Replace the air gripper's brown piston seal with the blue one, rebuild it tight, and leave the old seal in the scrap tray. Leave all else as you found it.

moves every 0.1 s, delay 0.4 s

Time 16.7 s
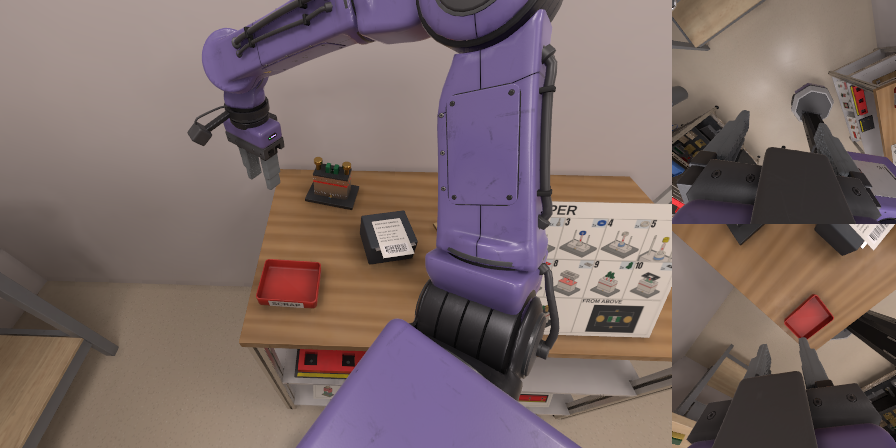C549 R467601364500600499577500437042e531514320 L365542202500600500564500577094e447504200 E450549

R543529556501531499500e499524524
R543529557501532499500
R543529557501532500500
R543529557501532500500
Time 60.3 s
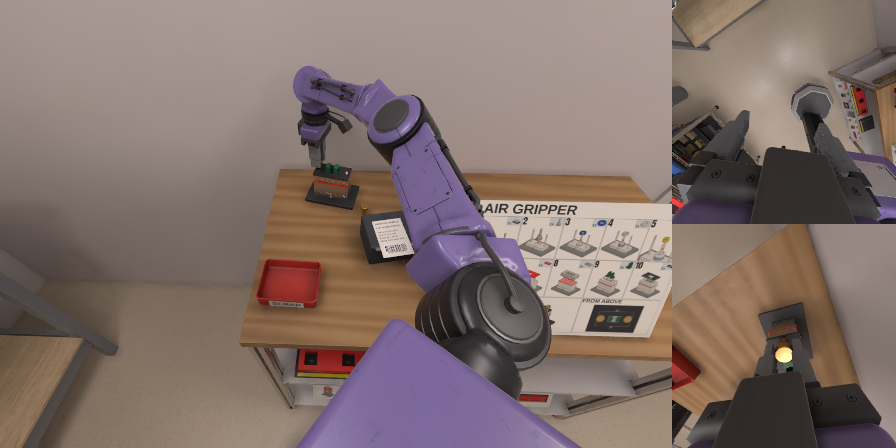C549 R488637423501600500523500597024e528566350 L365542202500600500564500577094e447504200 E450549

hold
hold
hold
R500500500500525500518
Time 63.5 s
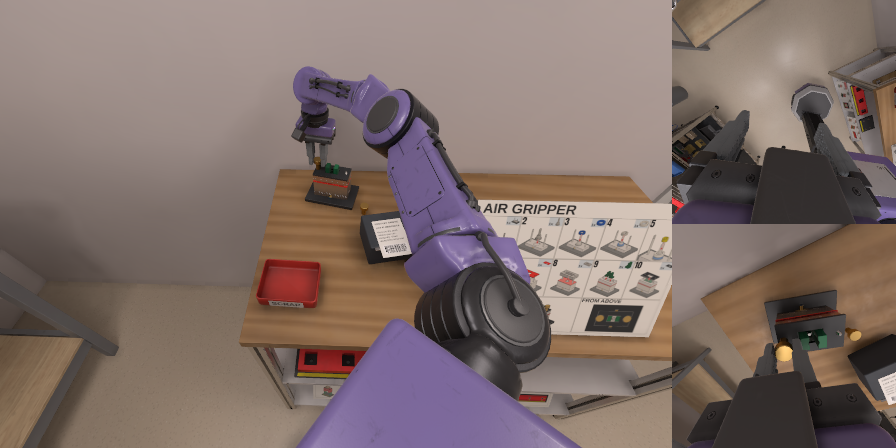C549 R488637423500600500599500487025e525564350 L365542202500600500564500577094e447504200 E450549

R499500501500416500500
R498500501500416500500
R498500501500423501500
R498500501500465501500e502504501
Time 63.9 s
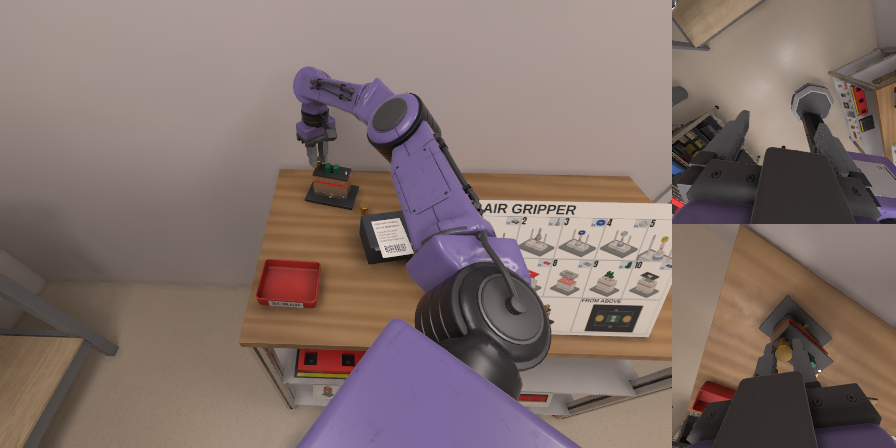C549 R488637423500600500572500570025e527566350 L365542202500600500564500577094e447504200 E450549

R498500500500513500517
R498500500500552500500
R498500500500572500500
R500500500500580500500
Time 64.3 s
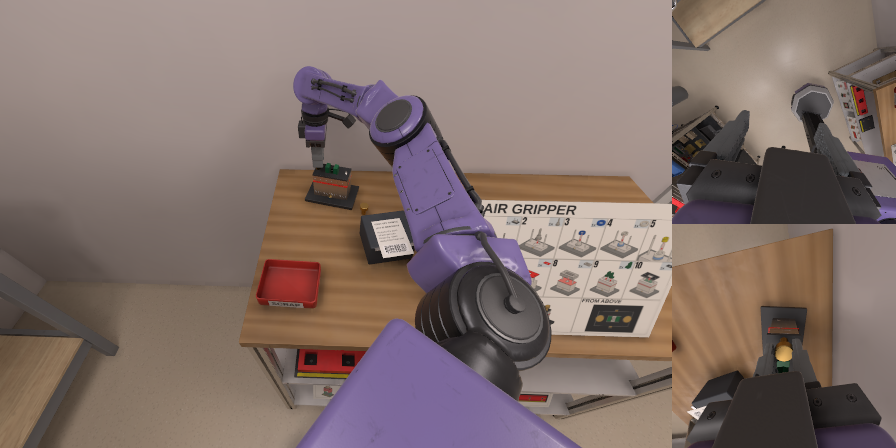C549 R488637423501600500495500600025e528567350 L365542202500600500564500577094e447504200 E450549

R500499500500582501500e498498500
R501499500500583501500
R501500500500583500500
R500500500500584500500
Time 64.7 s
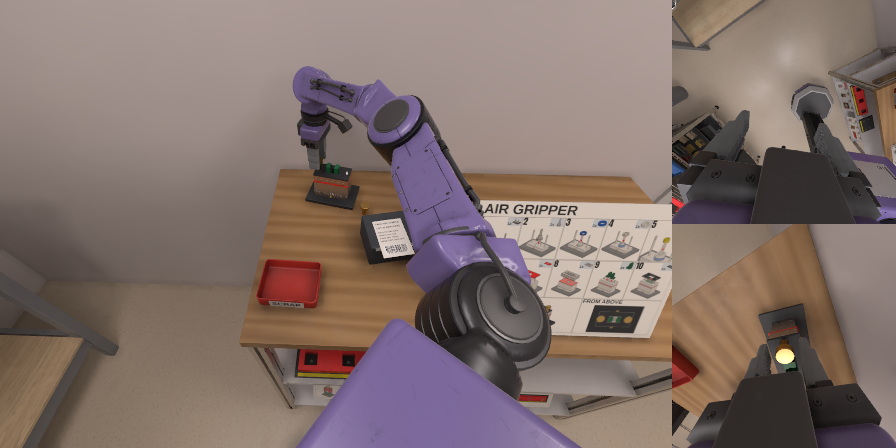C549 R488637423501600500542500591042e528566350 L365542202500600500564500577094e448503200 E450549

R499500500500584500500
R499499500500584500500
R500499500500583500500
R501500500500583500500e497497499
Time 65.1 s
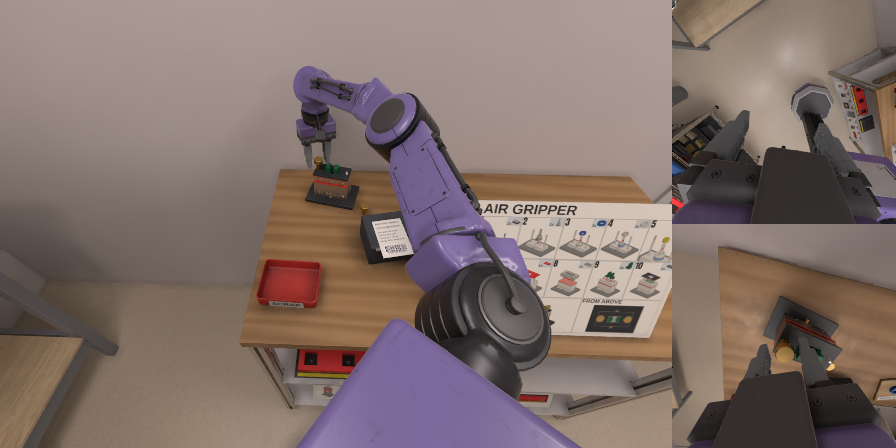C549 R488637423500600500597500525042e526565350 L365542202500600500564500577094e447504200 E450549

R500500500500583500500
R500500500500583500500
R500499500500575499474
R500499500500534499500
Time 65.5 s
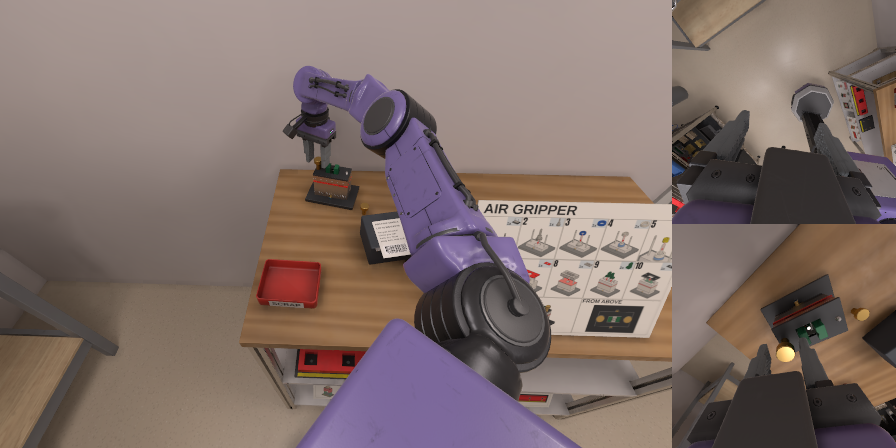C549 R488637423500600500580500440042e524564350 L365542202500600500564500577094e447504200 E450549

R500499500500486500500
R500500500500447500500
R500500500500427500500e508504502
R500500501500419501500
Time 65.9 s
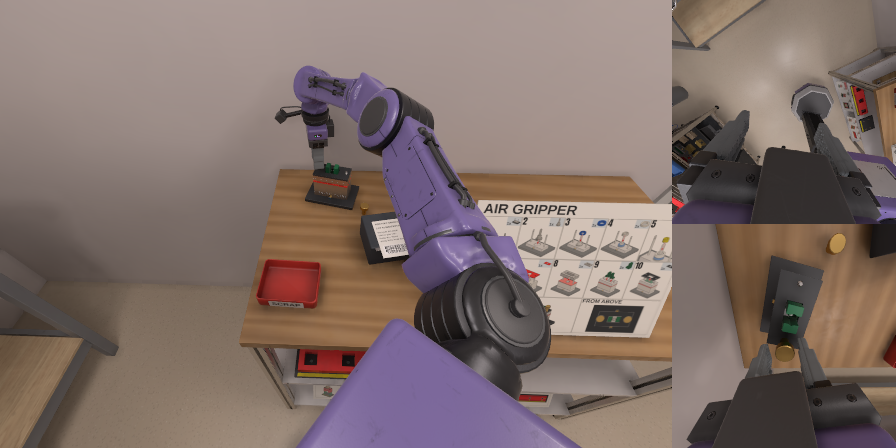C549 R488637423500600499508499400026e523563349 L365542202500600500564500577094e447503200 E450549

R500500501500417501500
R500500501500416501500
R500500501500416501500
R499500501500416501500
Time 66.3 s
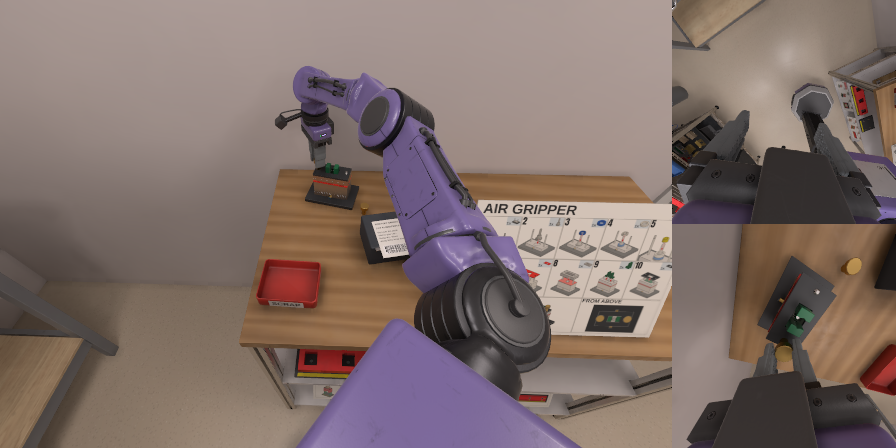C549 R488637423501600500553499415025e523563349 L365542202500600500564500577094e447504200 E450549

R499500501500416500500
R499500501500416500500
R499500501500415500500e505506502
R499500501499415500500
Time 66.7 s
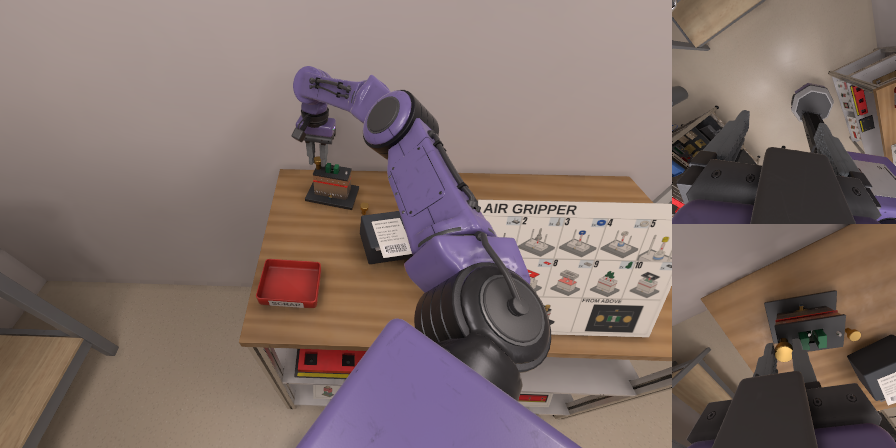C549 R488637423501600500599499488025e525564350 L365542202500600500564500577094e447504200 E450549

R499500501499415500500
R499500501499416500500
R499500501500420501500
R498500501500441501500
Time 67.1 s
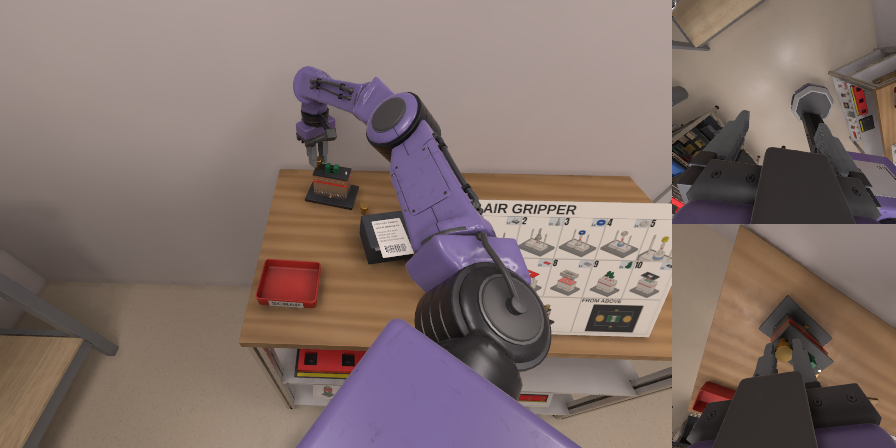C549 R488637423501600500572499570025e527565350 L365542202500600500564500577094e447504200 E450549

R498500500499464501500
hold
hold
hold
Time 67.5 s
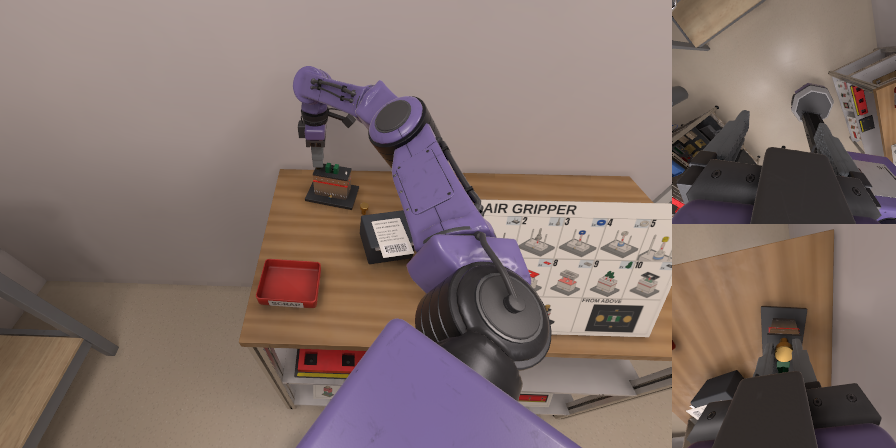C549 R488637423501600500493500600025e528567351 L365542202500600500564500577094e447504200 E450549

hold
R498500500500525500517
R498500500500550500500e499500500
R499500500500570500500
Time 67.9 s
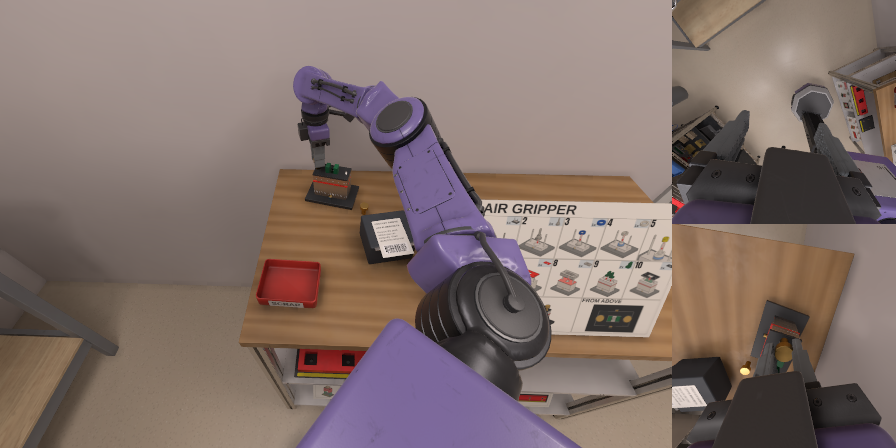C549 R488637423501600500472500596025e528567351 L365542202500600500564500577094e447504200 E450549

R501500500500579500500
R501500500500582500500
R501500500500583500500
R500500500500583500500
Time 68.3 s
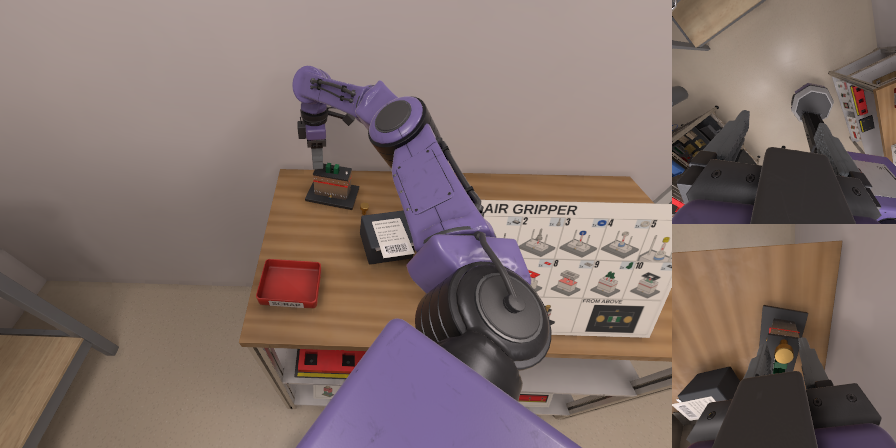C549 R488637423501600500500500600042e528567350 L365542202500600500564500577094e447504200 E450549

R500499500500583500500
R500499500500584500500e498496498
R500499499500584500500
R500500499500584500500
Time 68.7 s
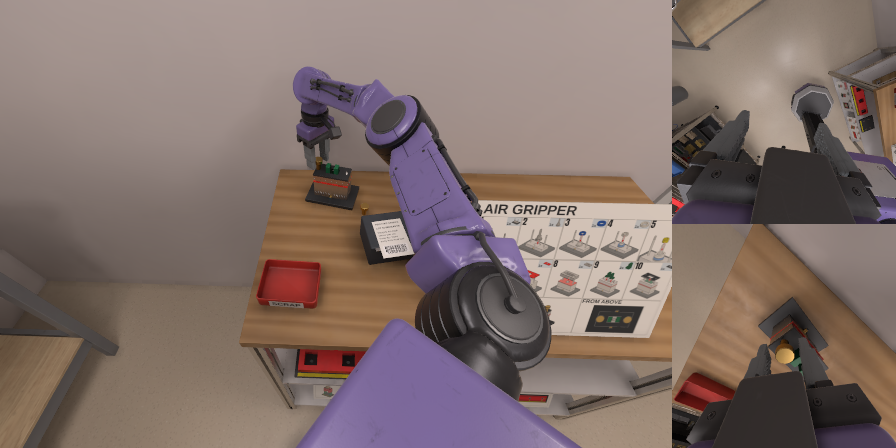C549 R488637423501600500577500564042e526566350 L365543202500600500564500577094e447504200 E450549

R500500500500583500500
R500500500500583500500
R500499500501583500500
R500499500501584500500e497494500
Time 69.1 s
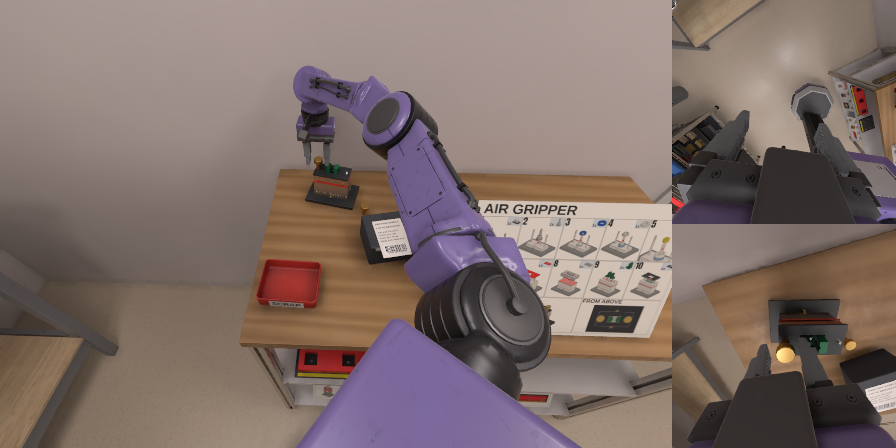C549 R488637423500600500598500480042e525565350 L365542202500600500564500577094e447503200 E450549

R501500500500576500474
R500500500500534500500
R500500500500485500500
R500500500500446500500
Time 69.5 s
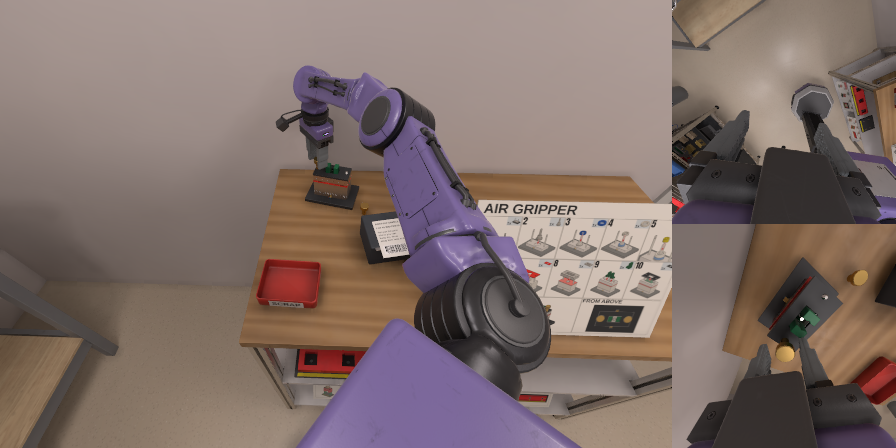C549 R488637423500600500546500411042e524563349 L365542202500600500564500577094e447503200 E450549

R500500500500427500500
R500500501500420500500
R500500501500417500500e506507502
R500500501500416500500
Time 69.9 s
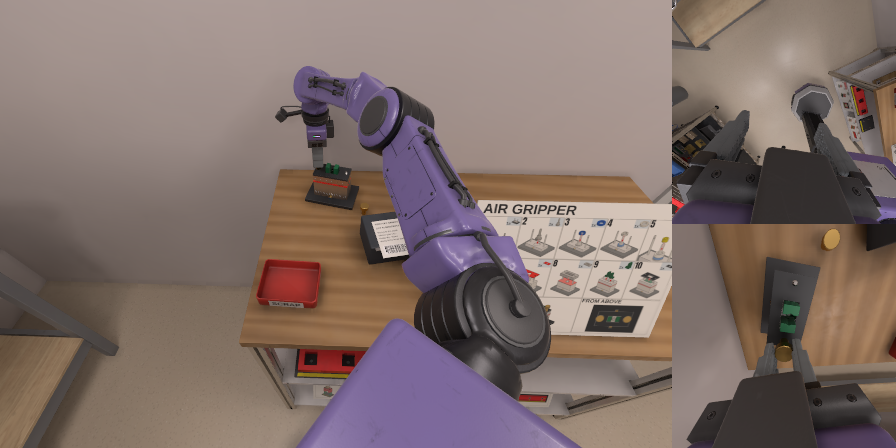C549 R488637423500600500516500401024e523562349 L365543202500600500564500577094e447504200 E450549

R500500501500416500500
R500500501500416500500
R499500501500416500500
R499500501500416500500
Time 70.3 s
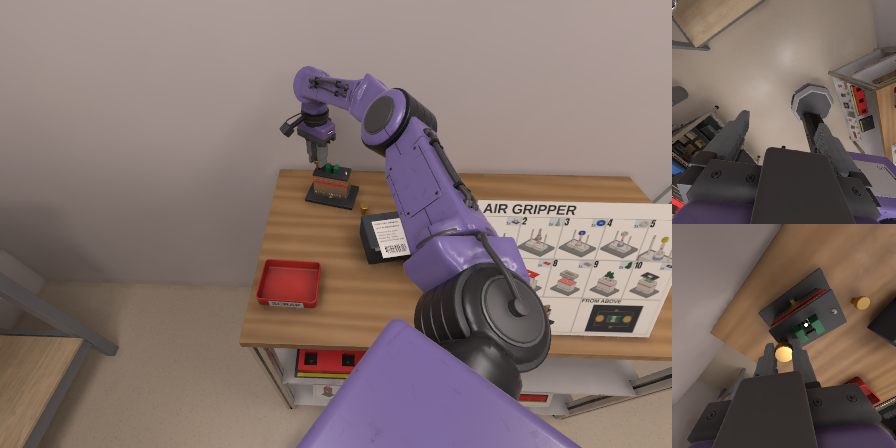C549 R488637423500600500584500446024e524563350 L365542202500600500564500577094e447504200 E450549

R499500501500416500500e504507502
R499500501500416500500
R499500501500416500500
R499500501500416500500
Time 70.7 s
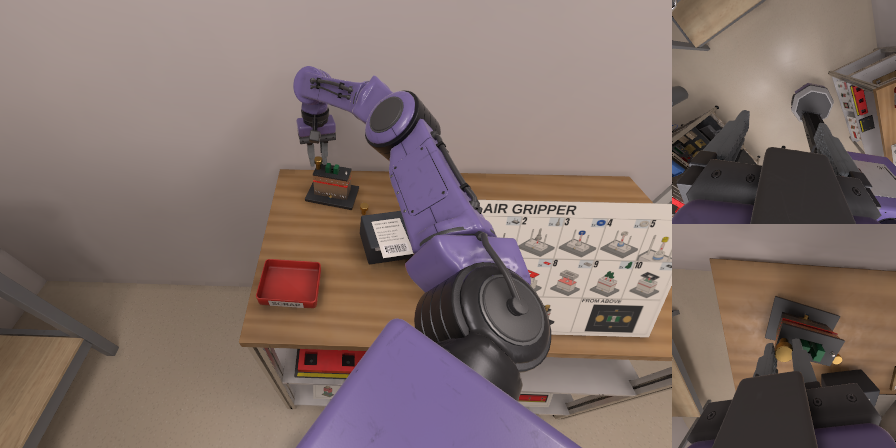C549 R488637423500600500595500532024e526565350 L365542202500600500564500577094e447504200 E450549

R499500501500424500500
R499500501500465500500
R498500500500513500518
R498501500500552500500e497500500
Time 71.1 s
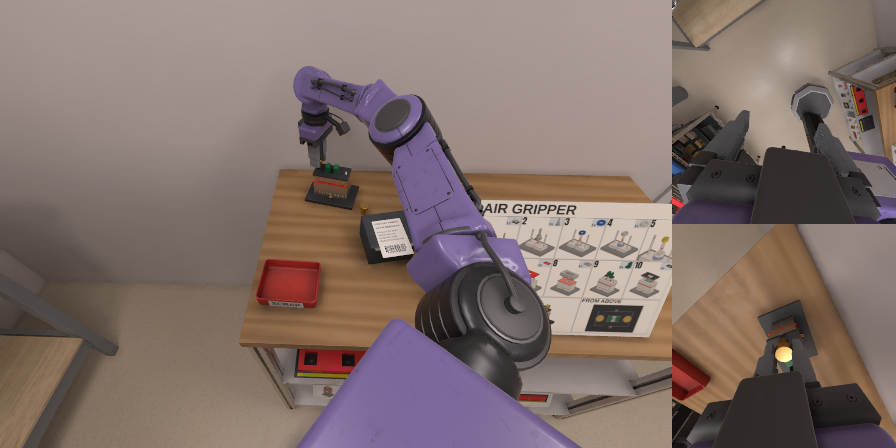C549 R488637423500600500535500594024e528566350 L365542202500600500564500577094e447504200 E450549

R499501500500572500500
R500500500500580500500
R501499500500583500500
R500499500500584500500
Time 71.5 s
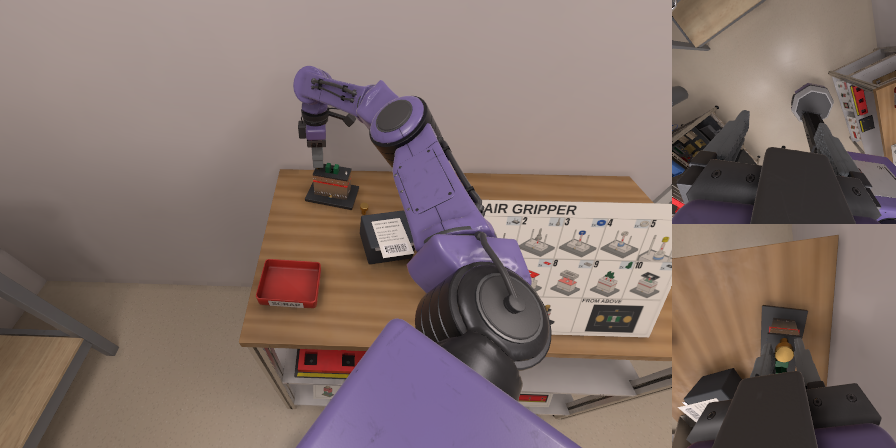C549 R488637423500600500503500600042e528567350 L365542202500600500564500577094e447504200 E450549

R500499500500584500500
R500500500500583500500e497497499
R500500500500583500500
R500500500500583500500
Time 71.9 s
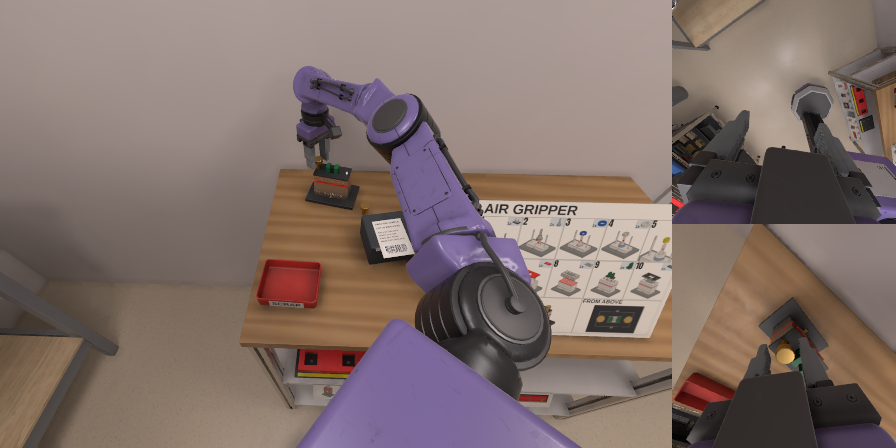C549 R488637423500600500577500564042e527566350 L365542202500600500564500577094e447504200 E450549

R500500500500584500500
R500499500500584500500
R500499500501584500500
R500499500501583500500e497495500
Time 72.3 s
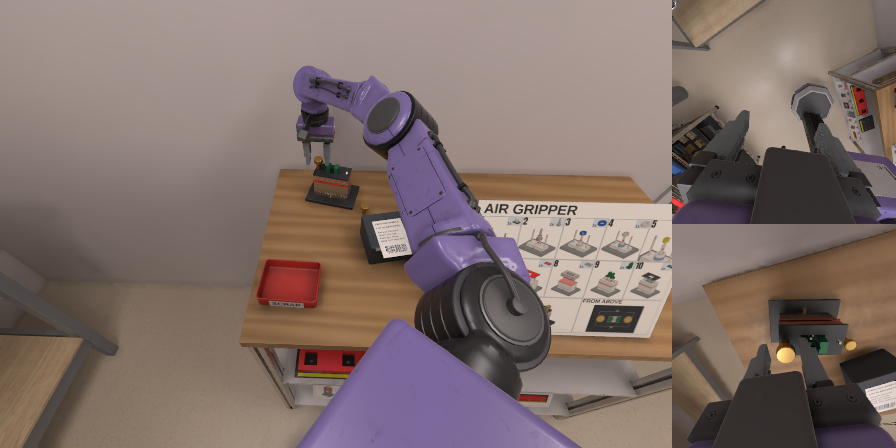C549 R488637423500600500598500480042e525565350 L365542202500600500564500577094e447504200 E450549

R501500500500575500474
R500500500500534500500
R500500500500486500500
R500500500500447500500
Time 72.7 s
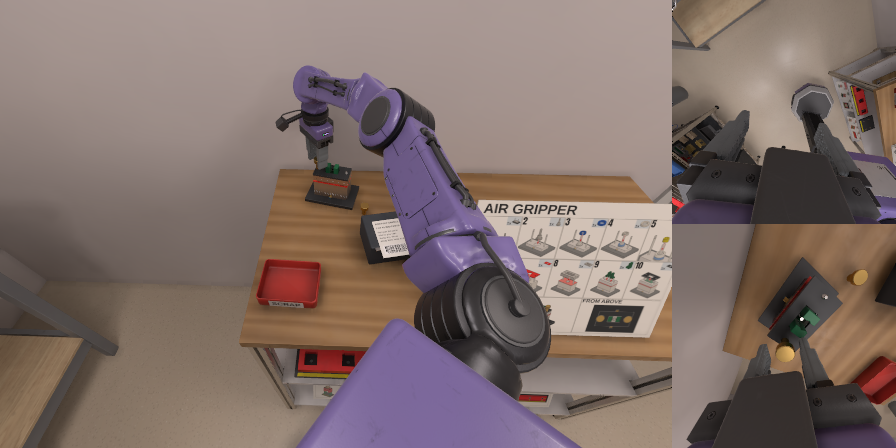C549 R488637423500600500546500411042e523563349 L365542202500600500564500577094e447503200 E450549

R500500500500427500500
R500500501500419500500
R500500501500417500500e506506502
R500500501500416500500
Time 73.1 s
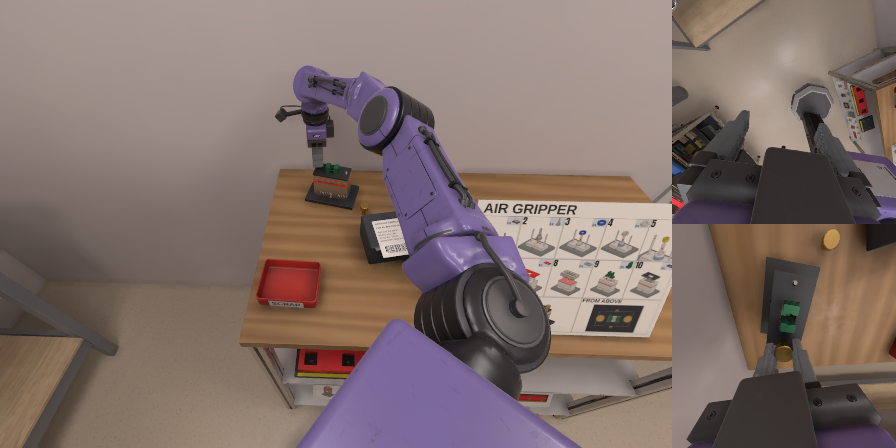C549 R488637423500600500516500401025e523562349 L365542202500600500564500577094e447504200 E450549

R500500501500416500500
R500500501500416500500
R499500501500416500500
R499500501500416500500
